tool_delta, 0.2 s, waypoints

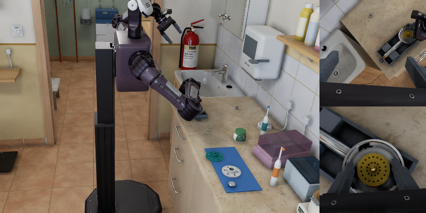R 277 944 1908, 41 80 45, 74 0 -68, 61. L 125 550 2085, 67 73 -11, -51 36 -78, 110. Base. Camera 997, 2 45 89, 100 -5 0

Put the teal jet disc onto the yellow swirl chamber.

R518505469499500502470 L500500500500500500500
